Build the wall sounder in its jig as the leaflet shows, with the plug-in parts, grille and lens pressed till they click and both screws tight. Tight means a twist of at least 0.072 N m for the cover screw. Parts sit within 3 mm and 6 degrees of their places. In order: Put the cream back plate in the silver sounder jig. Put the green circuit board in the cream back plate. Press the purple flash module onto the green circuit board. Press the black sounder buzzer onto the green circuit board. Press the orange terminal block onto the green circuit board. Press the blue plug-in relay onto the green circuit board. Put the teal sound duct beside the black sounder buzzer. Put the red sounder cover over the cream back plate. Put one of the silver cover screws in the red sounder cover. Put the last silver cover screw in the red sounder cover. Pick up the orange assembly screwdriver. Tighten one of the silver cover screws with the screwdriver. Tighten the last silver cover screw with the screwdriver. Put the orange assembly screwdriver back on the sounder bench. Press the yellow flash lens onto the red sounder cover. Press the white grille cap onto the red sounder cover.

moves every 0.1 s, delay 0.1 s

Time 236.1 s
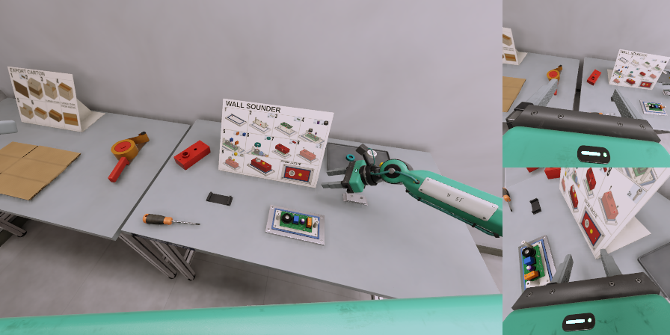C549 R572649363434564539552501585055e655591264 L385557318521550584597503474110e355613235 E498549

R541507541500513499500
R541509541501513499500
R541512541501513500500
R541514541500512500500e488510518
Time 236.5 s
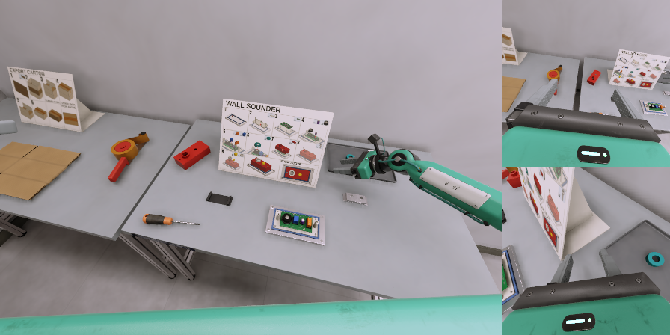C549 R589652381443564551567500574055e652594268 L385557318521550584597503474110e355613235 E498549

R540516540500512499500
R539516540501512499500
R537515537501510499500
R533513532500509499500
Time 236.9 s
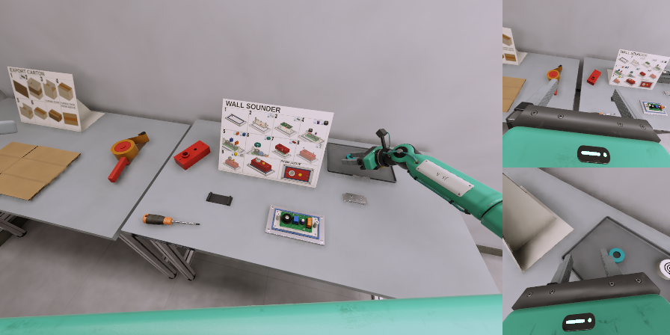C549 R606659399452564560578501562055e646599275 L385557318521550584597503474110e355613235 E498549

R525509524500507499500
R516507515500504499500
R508503507
hold
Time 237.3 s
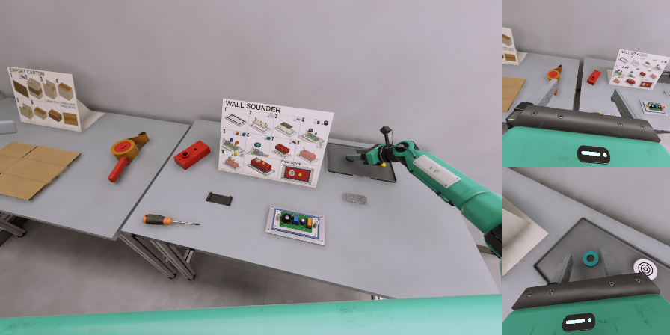C549 R615663408457564563583501556055e640603282 L385557318521550584597503474110e355613234 E498549

hold
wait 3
R499499499
hold
hold
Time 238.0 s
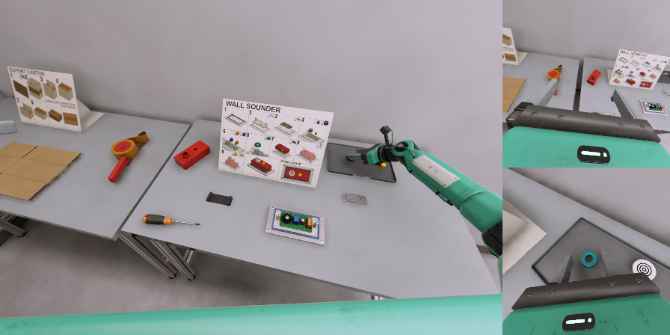C549 R615663408457565563583500556055e639603283 L385557318521550584597503474110e355613235 E498549

hold
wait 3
R500505503501501500494
R499512506501501501500
R499515505
